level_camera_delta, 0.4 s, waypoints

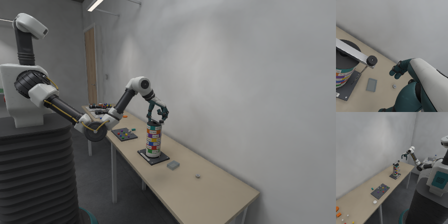R -44 280 879, 0 100 0, 86 0 51, 73, tips 14 3 124, 24 90 125, 7 91 125, -10 40 65, -22 40 58. Base. Camera 609, 2 26 97, 100 -7 0

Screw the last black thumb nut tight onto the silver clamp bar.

R490498466500500501499t500500500i500500499m500501500r500500501l500500501 B500500500
